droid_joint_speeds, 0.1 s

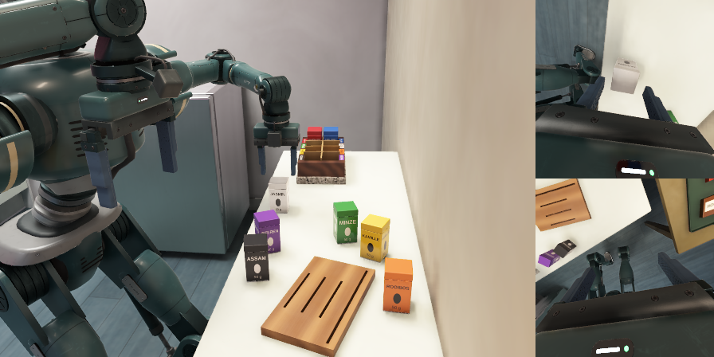R joints 130 50 -103 114 -59 97 -117, 366 -199 331, 0 0 -100, 0 -100 0, 110. L joints 108 98 -115 133 -96 87 -38, 281 380 114, -1 0 -100, 96 28 -1, 67. Torso joints 313. Base. Camera 775 -619 557, -43 82 -39, 89 45 -5

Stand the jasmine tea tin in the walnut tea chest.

[0.00, 0.00, 0.00, 0.00, 0.00, 0.00, 0.00, 0.00, -0.12, 0.02, -0.10, 0.00, -0.17, -0.20, 0.04, 0.39, 0.000, 0.000, 0.000, 0.00]
